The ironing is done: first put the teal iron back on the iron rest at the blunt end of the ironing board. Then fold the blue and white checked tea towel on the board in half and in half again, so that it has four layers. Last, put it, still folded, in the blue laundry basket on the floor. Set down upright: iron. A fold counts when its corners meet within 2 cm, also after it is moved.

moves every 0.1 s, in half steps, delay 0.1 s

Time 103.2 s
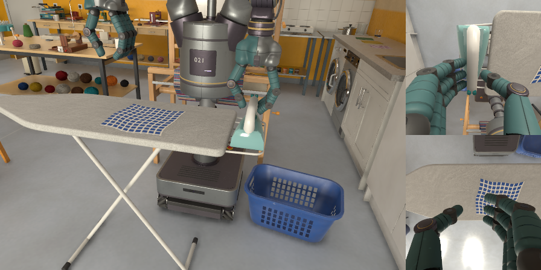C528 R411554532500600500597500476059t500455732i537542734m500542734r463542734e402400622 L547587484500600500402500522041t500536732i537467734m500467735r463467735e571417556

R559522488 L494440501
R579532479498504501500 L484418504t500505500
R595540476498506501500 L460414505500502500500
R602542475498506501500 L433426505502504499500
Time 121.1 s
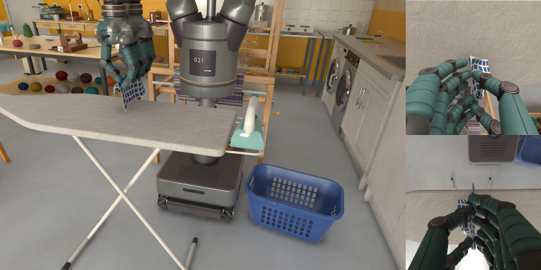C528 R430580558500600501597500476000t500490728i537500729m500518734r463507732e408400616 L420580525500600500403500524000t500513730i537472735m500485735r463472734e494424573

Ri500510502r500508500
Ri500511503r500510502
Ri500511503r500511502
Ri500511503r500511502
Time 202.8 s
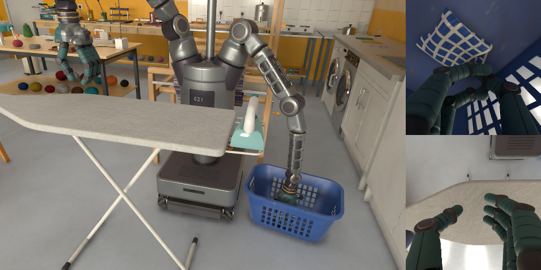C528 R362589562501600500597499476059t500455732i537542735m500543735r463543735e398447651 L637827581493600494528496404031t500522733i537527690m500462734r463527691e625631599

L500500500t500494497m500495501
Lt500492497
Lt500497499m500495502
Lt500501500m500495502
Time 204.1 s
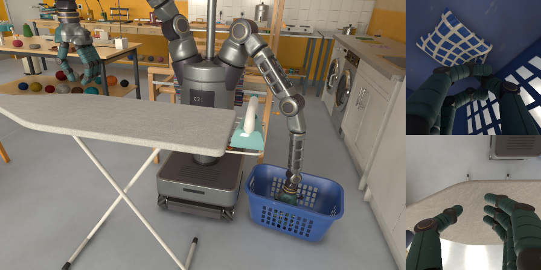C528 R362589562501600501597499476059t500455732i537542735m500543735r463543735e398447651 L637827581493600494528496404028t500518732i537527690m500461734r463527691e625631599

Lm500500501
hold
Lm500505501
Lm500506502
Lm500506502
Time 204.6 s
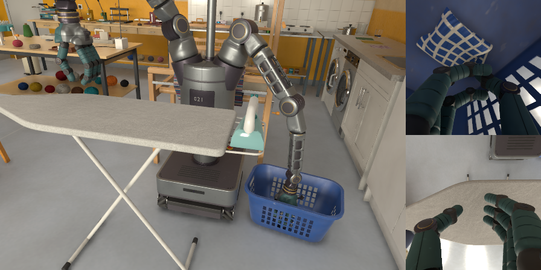C528 R362589562501600500597499476059t500455732i537542735m500543735r463543735e398447651 L637827581492600494529497404025t500518732i537527690m500464735r463527691e625631598

hold
hold
hold
hold
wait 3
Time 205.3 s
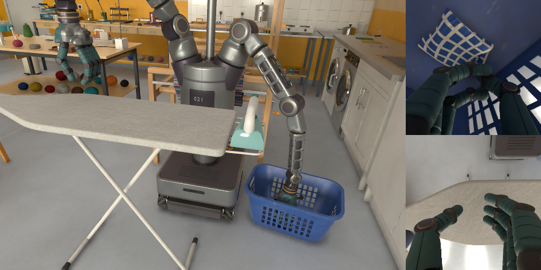C528 R362589562501600500597499476059t500455732i537542735m500543735r463543735e398447651 L637827581492600494529497404021t500518732i537527690m500468735r463527691e625631598

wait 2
L499502498500500500500
L501500497
L501500497501500502500
Lm500501501
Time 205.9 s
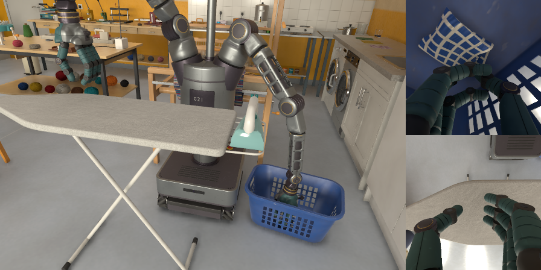C528 R362589562501600500597499476059t500455732i537542735m500543735r463543735e398447651 L637827581492600495529498404021t500518732i537527690m500469736r463527691e624631597

L500500500500500500500m500502501
Lm500503501
Lm500503501
hold
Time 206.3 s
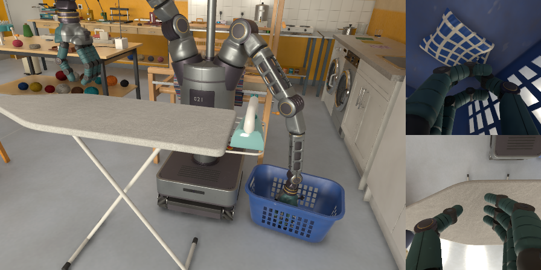C528 R362589562501600500597499476059t500455732i537542735m500543735r463543735e398447651 L637827581492600496529499404018t500518732i537527690m500471736r463527691e623631596

L501502497
hold
hold
L499502498
hold
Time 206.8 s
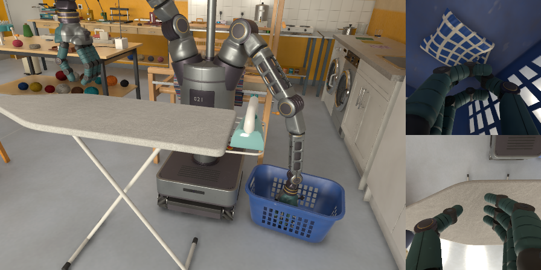C528 R362589562501600500597499476059t500455732i537542735m500543735r463543735e398447651 L637827581492600496529499404017t500518732i537527690m500472736r463527691e622632596

L499504498
hold
hold
L499506498
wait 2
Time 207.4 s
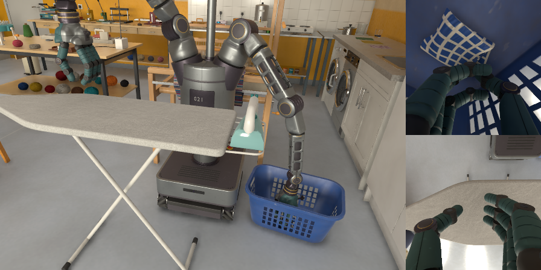C528 R362589562501600500597499476059t500455732i537542735m500543735r463543735e398447651 L637827581492600497529499404016t500518732i537527690m500474736r463527691e622632596

hold
hold
L499504498500500500500
hold
L499506498
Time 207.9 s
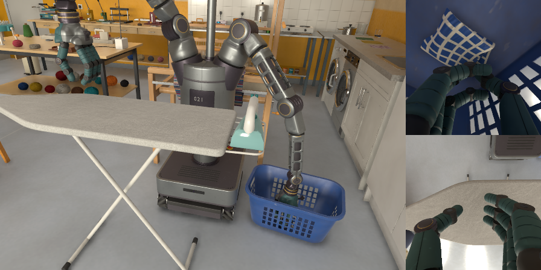C528 R362589562501600500597499476059t500455732i537542735m500543735r463543735e398447651 L637827581492600497529500404016t500518732i537527690m500474736r463527691e621632595

L497506499500502500500
hold
L499504498500500500500
L500504500500500500500
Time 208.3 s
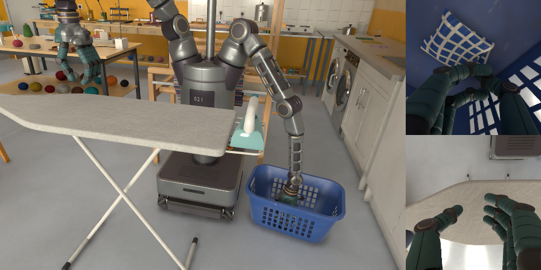C528 R362589562501600500597499476059t500455732i537542735m500543735r463543735e398447651 L637827580492600498528501404015t500517732i537527690m500473736r463527691e620632594

hold
L498506501
hold
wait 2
L498504501500500500500
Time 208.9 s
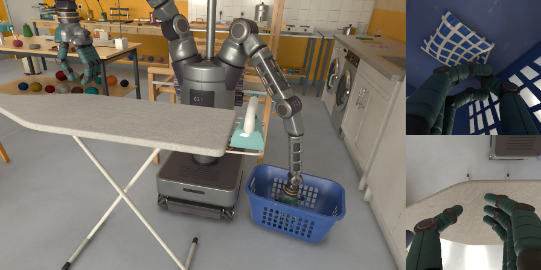C528 R362589562501600500597499476059t500455732i537542735m500543735r463543735e398447651 L637827580492600499528501404015t500517732i537527690m500474736r463527691e619633594

L500504500501500502500
hold
L498502501503500501500
L498502501
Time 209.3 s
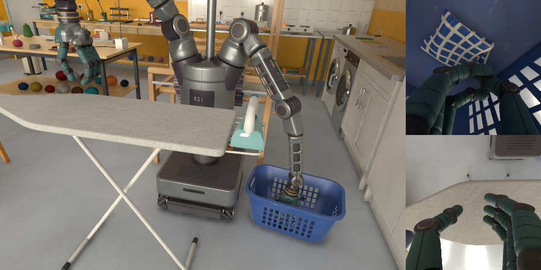C528 R362589562501600500597499476059t500455732i537542735m500543735r463543735e398447651 L637827580491600499528502404015t500517731i537527690m500473736r463527691e618633594

L498504501503500501500m500501501
L498504501503500501500m500502501
Lm500503501
L498504501503500501500
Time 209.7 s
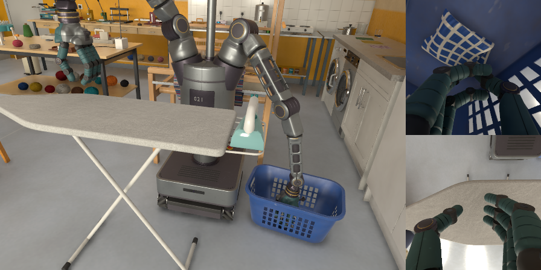C528 R362589562501600500597499476059t500455732i537542735m500543735r463543735e398447651 L637827580490600501528504404015t500517731i537527690m500474737r463527691e616634593

hold
L498504501
hold
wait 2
L498502501500502500500
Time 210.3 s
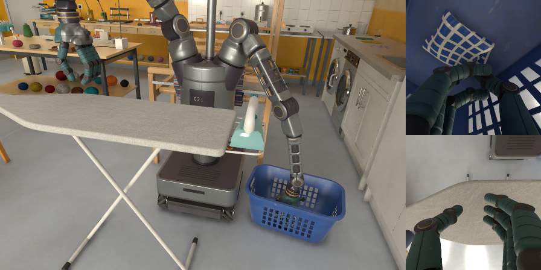C528 R362589562501600500597499476059t500455732i537542735m500543735r463543735e398447651 L637827580490599502528505404013t500517731i537527690m500475737r463527691e615634592

L500502500503502501500
Lm500502500
L498502501503500501500m500503500
L499502503m500503500
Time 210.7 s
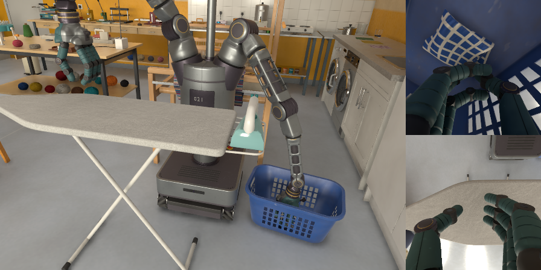C528 R362589562501600500597499476059t500455732i537542735m500543735r463543735e398447651 L637827580489599504528507404012t500516731i537527690m500476738r463527691e614635592

L499502503503500501500m500504500
hold
Lm500504501
hold
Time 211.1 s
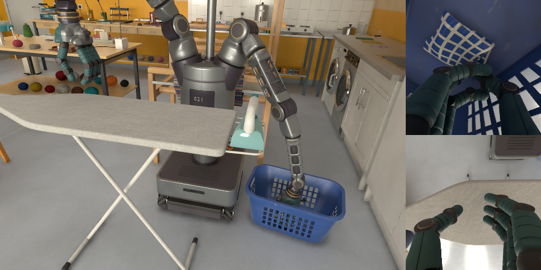C528 R362589562501600500597499476059t500455732i537542735m500543735r463543735e398447651 L637827580489599505528508404008t500516731i537527690m500479738r463527691e613636593

Lm500504500
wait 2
Lm500500501
Lm500498501
Lm500495501
Lm500492501
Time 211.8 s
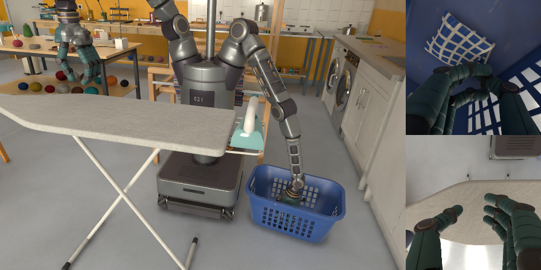C528 R362589562501600500597499476059t500455732i537542735m500543735r463543735e398447651 L637827580489599505528508404007t500517731i537527690m500481738r463527691e613636592

Lm500491501
Lm500490501
hold
Lm500496501
Lm500502501
